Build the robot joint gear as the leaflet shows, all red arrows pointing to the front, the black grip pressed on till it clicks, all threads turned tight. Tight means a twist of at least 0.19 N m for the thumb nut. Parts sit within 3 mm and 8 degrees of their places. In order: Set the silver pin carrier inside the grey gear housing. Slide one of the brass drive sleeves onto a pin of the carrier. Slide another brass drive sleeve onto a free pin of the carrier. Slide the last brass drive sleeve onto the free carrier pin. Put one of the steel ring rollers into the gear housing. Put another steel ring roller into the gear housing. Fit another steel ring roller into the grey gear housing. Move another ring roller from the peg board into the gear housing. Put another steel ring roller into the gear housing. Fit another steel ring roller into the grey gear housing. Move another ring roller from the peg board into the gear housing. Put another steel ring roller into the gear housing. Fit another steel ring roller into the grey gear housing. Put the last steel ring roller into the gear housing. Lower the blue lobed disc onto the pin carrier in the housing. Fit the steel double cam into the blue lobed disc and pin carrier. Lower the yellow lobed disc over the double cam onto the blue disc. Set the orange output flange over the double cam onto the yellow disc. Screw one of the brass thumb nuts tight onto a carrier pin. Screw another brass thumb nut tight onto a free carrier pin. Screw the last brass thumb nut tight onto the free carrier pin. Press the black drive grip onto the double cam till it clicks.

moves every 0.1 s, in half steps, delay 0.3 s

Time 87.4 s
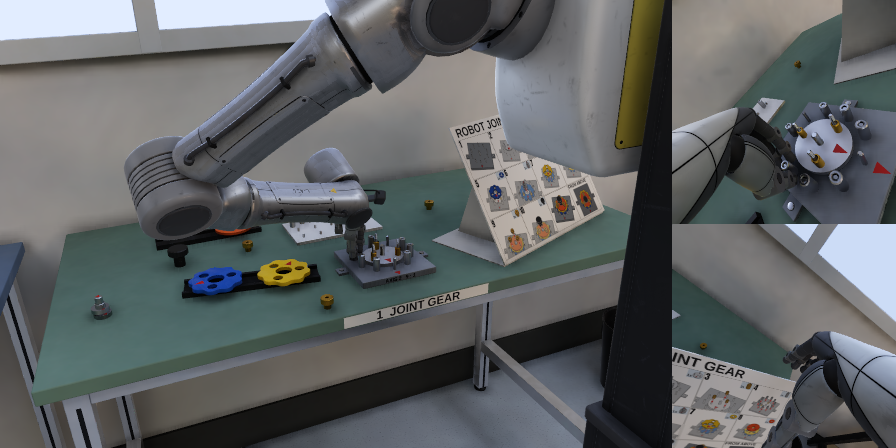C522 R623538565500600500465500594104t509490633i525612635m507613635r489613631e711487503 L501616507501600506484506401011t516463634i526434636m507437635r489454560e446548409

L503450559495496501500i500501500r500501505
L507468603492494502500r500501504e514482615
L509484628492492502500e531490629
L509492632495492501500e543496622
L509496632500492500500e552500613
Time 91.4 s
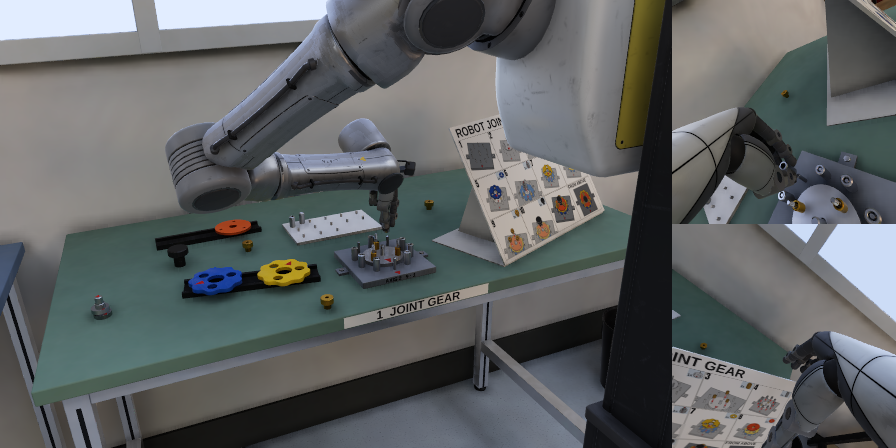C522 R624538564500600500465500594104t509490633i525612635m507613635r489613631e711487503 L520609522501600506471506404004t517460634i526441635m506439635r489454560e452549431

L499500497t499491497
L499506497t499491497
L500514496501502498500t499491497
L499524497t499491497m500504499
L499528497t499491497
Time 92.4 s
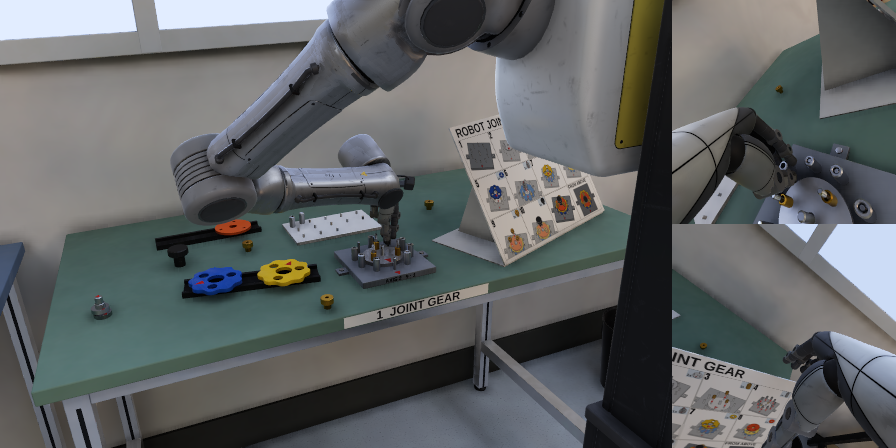C522 R624538565500600500465500594104t509490633i525612635m507613635r489613631e711487503 L520615522502600506471506405004t517460634i526441635m507438635r489454560e454552429

L499502497t500498500i500501500m500501500
L499506497t500501500i500499500m500499500
L499508497
L499506497m500499500
Lt500501500i500499500m500499500
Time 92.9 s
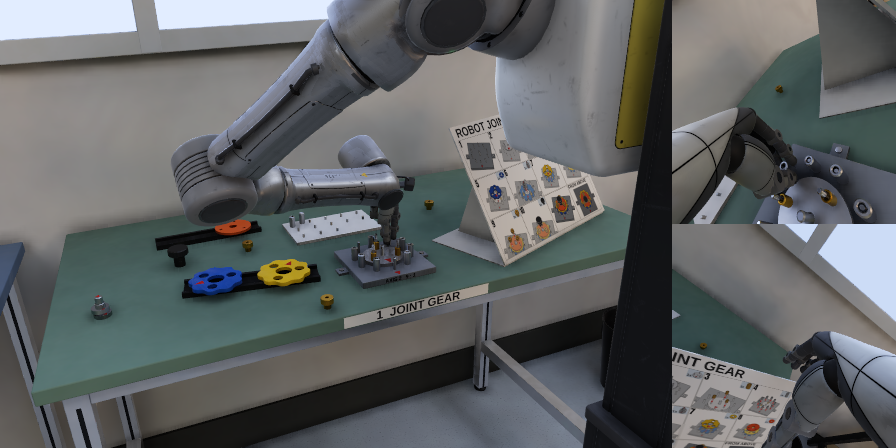C522 R624538565500600500465500594104t509490633i525612635m507613635r489613631e711487503 L520615522502600506471506405006t517461634i527440636m507438636r489454560e454553429

L499498497t500503500i500497500m500497500
L499496497t499508500i500490500m500493500r500501503
L498490499t499509500i499491500m500493500r500502506
L497470501t499505500i499494500m500496500r500503507e489478515
L490450506497498501500t500501500r500502507
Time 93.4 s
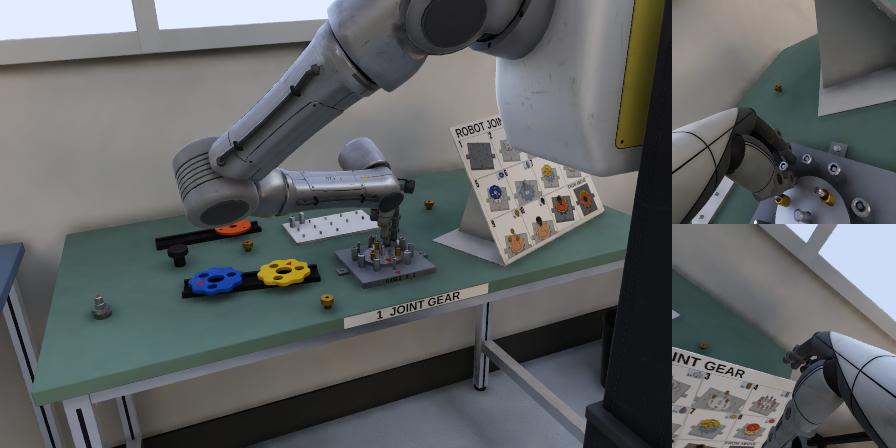C522 R624538565500600500465500594104t509490633i525612635m507613635r489613631e711487503 L520616522502600506471506405011t516463634i527437636m507435636r489454560e454553429

L461450531495494501500m500501500
L432464558492490502500r500500503
L415480575495488501500
L410492579495486501500
L408496578497486501500
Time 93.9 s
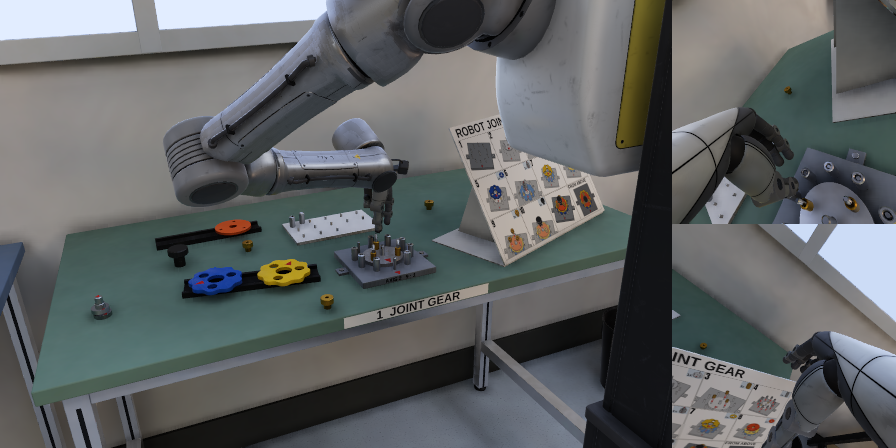C522 R624538564500600500465500594104t509490633i525612635m507613635r489613631e711487503 L515608527501600503473504404023t515469634i526430636m507430636r489457570e451547433

L408494578502486501500e506470545
L409496577502486501500
L408498578502486501500
L411500578502486501500
L415504571502486501500
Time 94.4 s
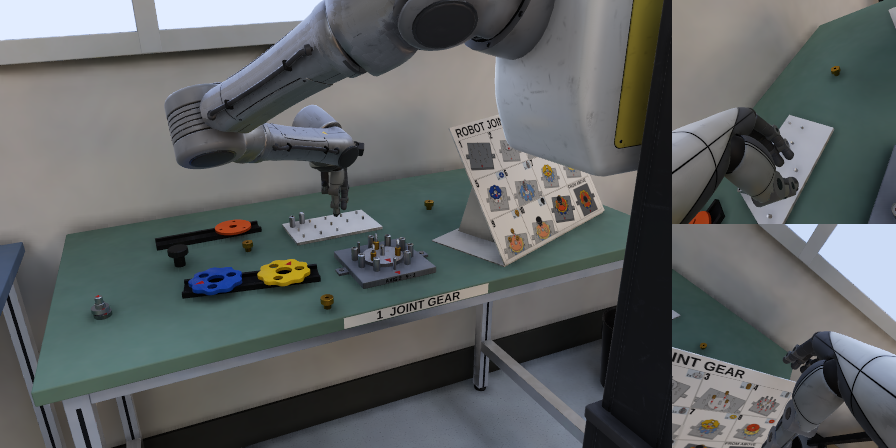C522 R624538565500600500465500594104t509490633i525612635m507613635r489613631e711486503 L491606548500600500485500401023t515469634i526430636m507430636r489457571e450537443

L439516550502490501500
L462526529501494503500
L485520510
L496508500
hold
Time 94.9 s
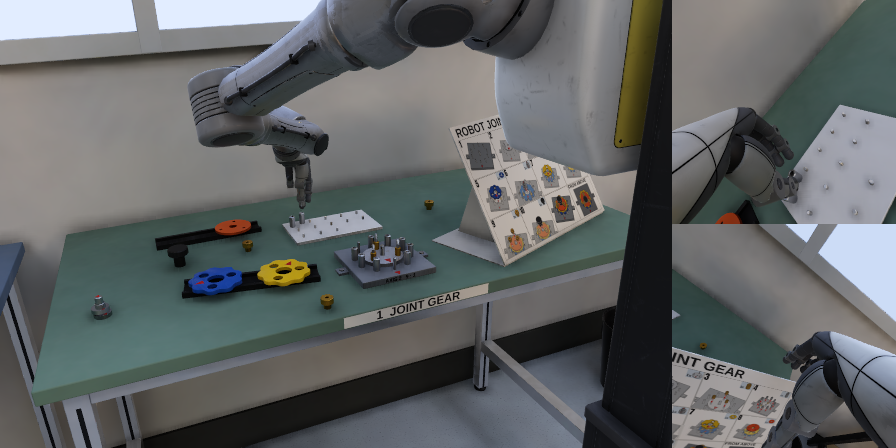C522 R624538565500600500465500594104t509490633i525612635m507613635r489613631e711486503 L472609566501600500496500400023t515469634i526430636m507430636r489457571e455532456

L500500496502500501500
hold
hold
L501510498t500499500i500502500m500502500
L501522498t501496500i500505500m500505500
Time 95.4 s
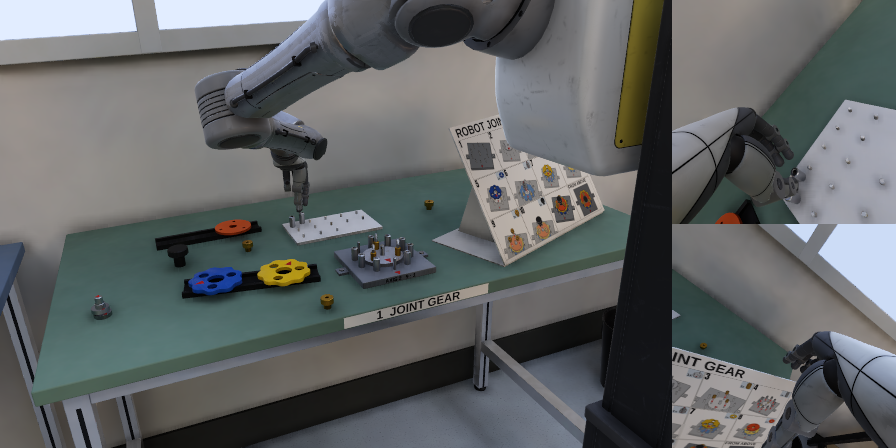C522 R624538565500600500465500594104t509490633i525612635m507613635r489613631e711486503 L471611567500600500496500400023t515469634i526430636m507430636r489457571e458534457

L501530498i500505500m500506500
L499528497t501496501i500506500m500506500
L499520497t501497501i500506500m500506500
L501510498t501496500i500506500m500506500
Lt501494500i500506500m500506500
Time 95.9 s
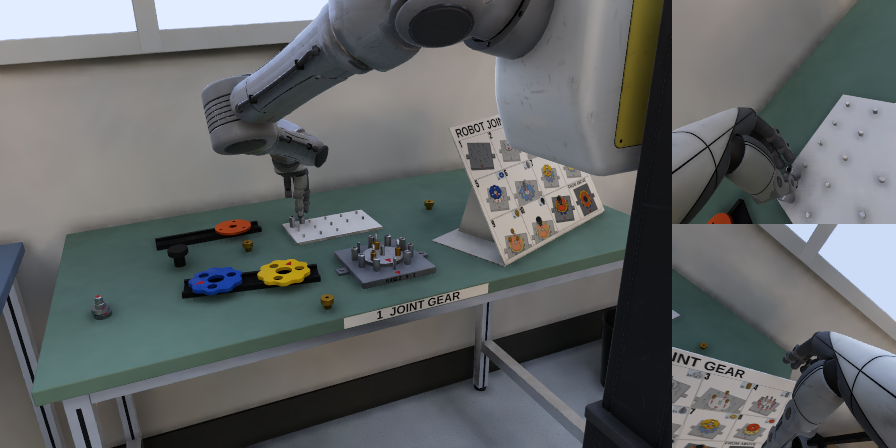C522 R624538565500600500465500594104t509490633i525612635m507613635r489613631e711486503 L471616567500600500496500400015t516466634i526434636m507435636r489457571e460536458

L499500497t500498499i500506499m500501499
Lt501494498i499503499m500502498
L498494496t501488496i498504498m500505497r500499497
L500472496t502485495i498504497m500506497r500500497
L502448492501498498500t501489497i499505498m500505498r500500497e478472494
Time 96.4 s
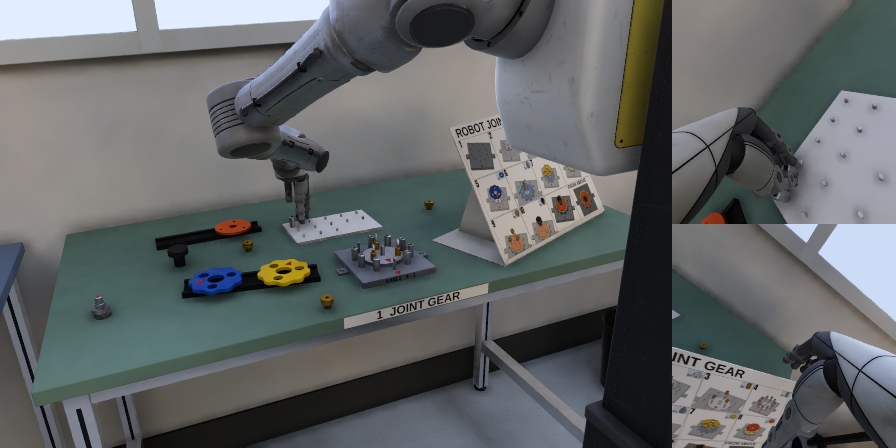C522 R624538565500600500465500594104t509490633i525612635m507613635r489613631e711486503 L471618567500600500496500400006t516464635i526441636m507441636r489457571e461538459

L520434470501496498500t501490497i499506498r500500497
L536436442500492500500t501489497m499505498r500500497
L553460417500488500500t501488496i498507497m499506497r500500497
L561486403498486499500t501486496i498508497r500499497
L566500398498486499500t501486496r500499497
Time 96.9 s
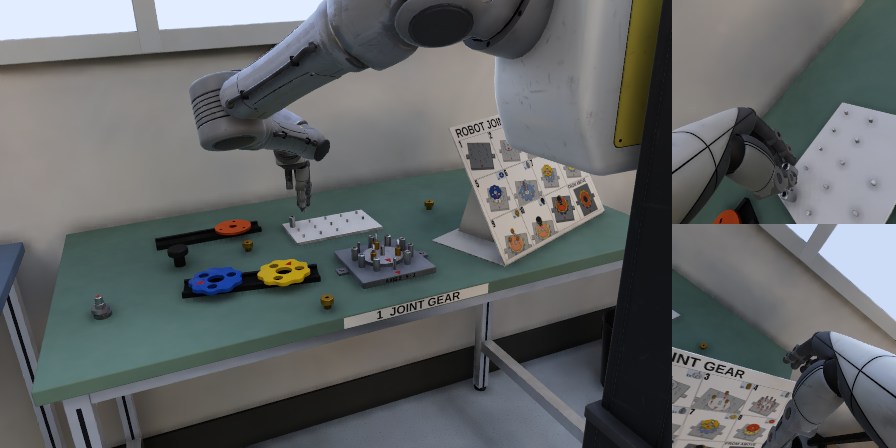C522 R624538565500600500465500594104t509490633i525612635m507613635r489613631e711486503 L473608564500600501499501400005t517462634i526440636m507441635r489456566e456534455

L566502398498486499500t501486496r500499497e490534441
L567502400501486498500t501487496i498509497r500499498e494534446
L568502399501486498500t501487496e501536447
L568504399503486499500t501487496r500498499e510544448
L561506406506486501500t501487495e515546451
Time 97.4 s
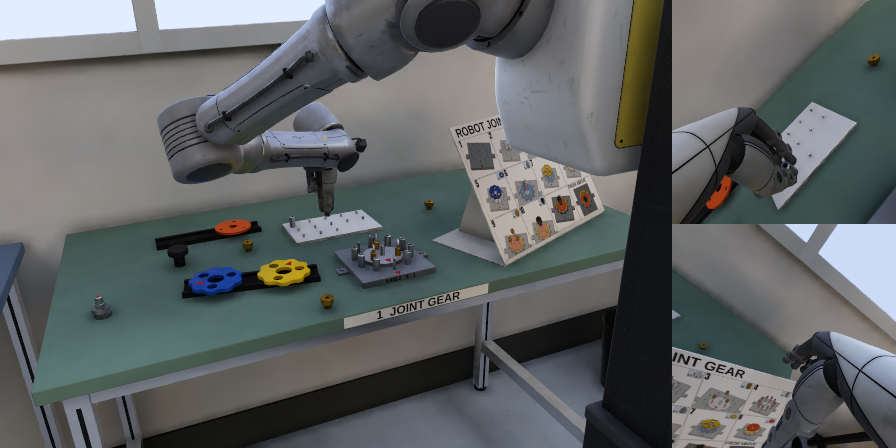C522 R624538565500600500465500594104t509490633i525612635m507613635r489613631e711486503 L489604539500600501511501401003t517460634i526440636m507442635r489455562e449540437

L546520429506490501500t501487495
L529530459t501487495
L513526482500498500500t500488496
Lt500488496i497510496
Lt500488496
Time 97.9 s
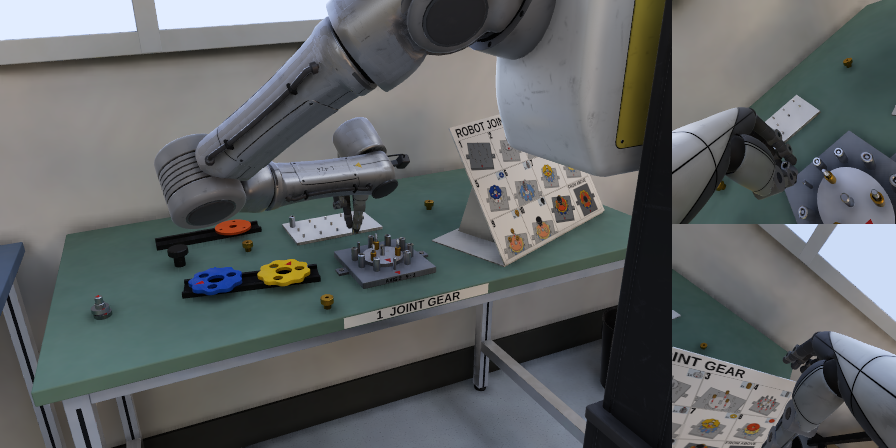C522 R624538564500600500465500594104t509490633i525612635m507613635r489613631e711487503 L504607517499600506522506403003t517460634i526440636m507442635r489453560e450551423

Lt500488496m500504498
Lt500487496
L499500495t500487496
L496504495t500487496
L498512496t500487496
